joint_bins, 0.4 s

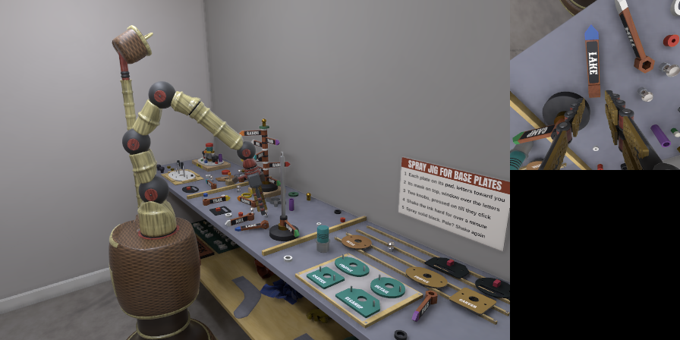R joints 14 -12 36 109 1 35 -3, 489 -106 98, 20 -4 -98, 20 98 0, 38. Torso joints 85. Base. Camera 23 -1661 761, 26 92 -28, 96 -29 -5

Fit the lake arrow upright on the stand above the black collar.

128 130 129 128 128 126 128 73 128 128 128 128
